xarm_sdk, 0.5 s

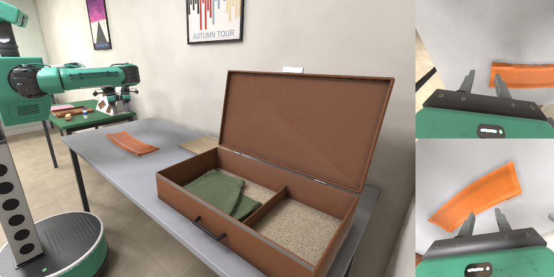R 511 -1 993, 10 -5 -99, 42 91 0, 47. L 660 172 958, -14 -4 -99, -20 -98 6, 46. Base. Camera -84 -1462 1345, 66 67 -35, 71 -71 -1
right.set_servo_cartesian([510.7, -0.8, 992.8, -179.8, 6.2, 155.1])
right.set_gripper_position(366)
left.set_servo_cartesian([659.9, 171.9, 958.0, 176.3, 7.2, -12.3])
left.set_gripper_position(356)
base.move(0.0, 0.0, 0.0)

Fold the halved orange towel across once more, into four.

right.set_servo_cartesian([470.3, 51.3, 956.0, -178.0, 8.9, 165.3])
left.set_servo_cartesian([629.6, 148.1, 926.7, 174.7, 9.6, -6.8])
base.move(-0.1, 0.0, 0.0)
